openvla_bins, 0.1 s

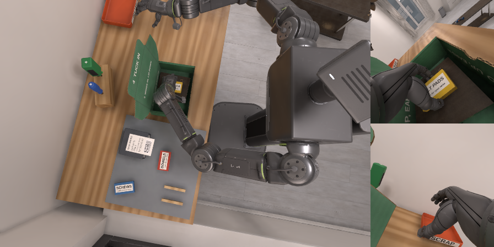R -166 -440 902, -60 20 77, -76 -43 -49, 68, tips 13 -1 104, 18 80 106, 4 80 106, -11 80 102, -23 78 91. L -59 -180 1044, -2 13 99, -15 98 -13, 49, tips 12 -10 104, 20 -72 105, 6 -72 105, -8 -35 47, -18 -34 43. Base. Camera 1865, 2 -13 -99

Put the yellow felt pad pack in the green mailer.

128 128 128 128 128 128 216 128 128 128 128 128 128 128 128 128 128 128 128 128 128 128 128 128 128 128 128 128 109 127 134 129 128 122 127 128 124 128 128 129 129 128 128 128 128 128 128
